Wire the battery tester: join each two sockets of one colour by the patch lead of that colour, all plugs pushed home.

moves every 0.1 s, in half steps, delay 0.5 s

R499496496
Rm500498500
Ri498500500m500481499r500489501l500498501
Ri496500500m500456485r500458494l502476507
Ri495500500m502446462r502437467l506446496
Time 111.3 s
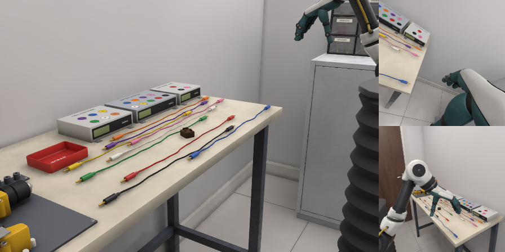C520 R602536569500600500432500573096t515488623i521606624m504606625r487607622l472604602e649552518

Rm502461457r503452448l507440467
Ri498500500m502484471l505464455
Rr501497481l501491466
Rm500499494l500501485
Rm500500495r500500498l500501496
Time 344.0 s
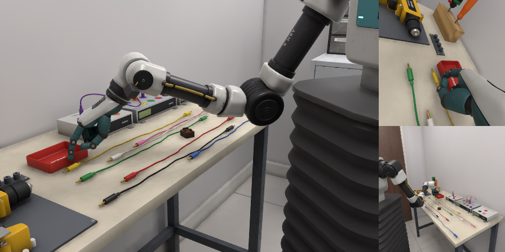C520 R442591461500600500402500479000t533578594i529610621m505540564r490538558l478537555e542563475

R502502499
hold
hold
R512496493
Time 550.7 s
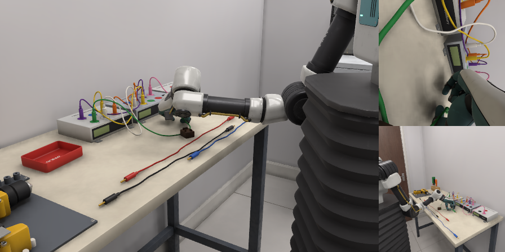C520 R490597537534578552416500555012t517528607i517566607m506544574r490540566l478539560e571567484

R511494511
R509494513
R510496511
R508496508
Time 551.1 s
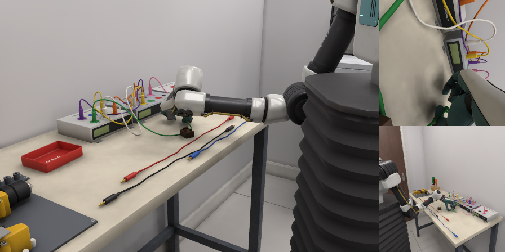C520 R491597538534578552416500555012t517528607i517566607m506544574r490540566l478539560e573568485

hold
hold
R502496501
hold
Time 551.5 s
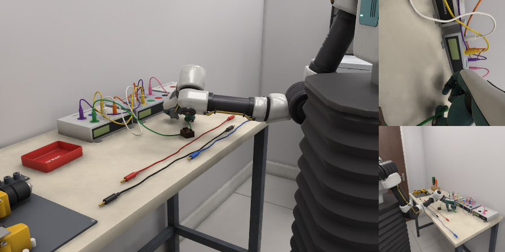C520 R493597541534578552416500555012t517528607i517566607m506544574r490540566l478539560e575568487

hold
hold
R501496498t499494499i499506500
R501494498t498484505i498517507
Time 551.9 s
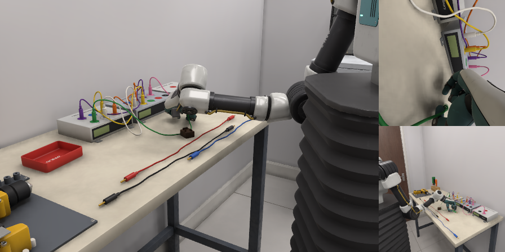C520 R494597542534579552416500555012t517528607i517566607m506544574r490540566l478539560e575568489

R501492498t497482511i498519512
R501492496t498488510
R501490498
R502492499t500498502
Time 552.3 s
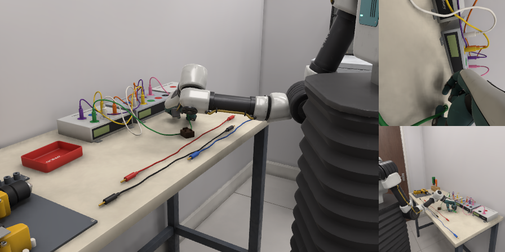C520 R494597542534578552416500555013t517527607i517566607m506544574r490540566l478539560e575568489

R502490501i500501501
R501490498t501499500
R501490498
R501490496i500499499
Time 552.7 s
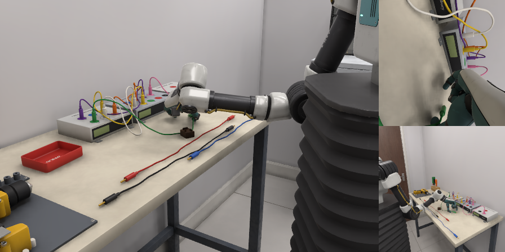C520 R494596542534578552416500555041t514509617i515585619m506544574r490540566l478539560e575568489

R501490498
R501490498
hold
hold
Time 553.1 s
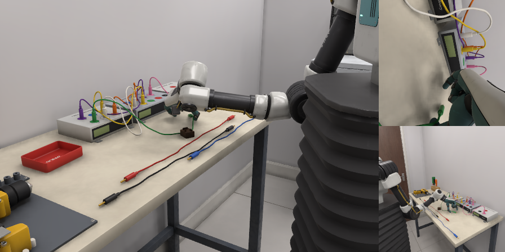C520 R494595542534578552416500555043t515508618i515587620m506544574r490540566l478539560e575568489

hold
R504496499500488500500
R508496500500478500500
R512496503500468500500
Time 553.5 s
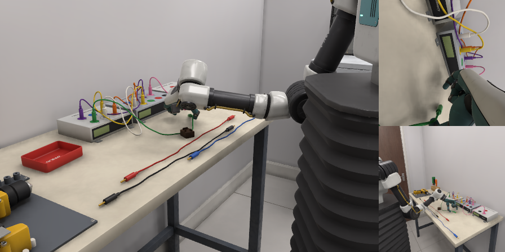C520 R494594542534578552416500555043t515507618i515586619m506544574r490540566l478539560e575568489

R512496503500466500500
R512496503500464500500
R512496503500462500500
R512496503500462500500
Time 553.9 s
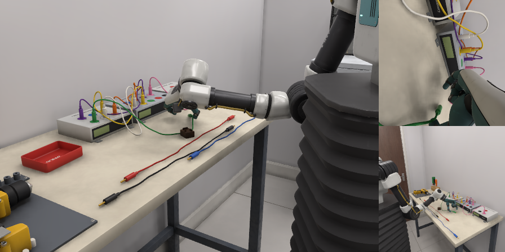C520 R494593542532579553414500551043t515507618i515586619m506544574r490540566l478539560e576568489

R512496503500462500500
R510496501500464500500
R510496501499464502500
R510496501499466502500
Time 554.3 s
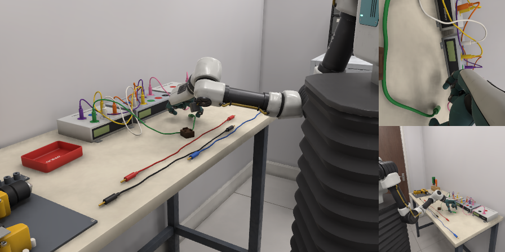C520 R496593544519578559405500530043t515507618i515586619m506544574r490540566l478539560e585570494

R510494503500470500500
R506496500500482500500
hold
hold
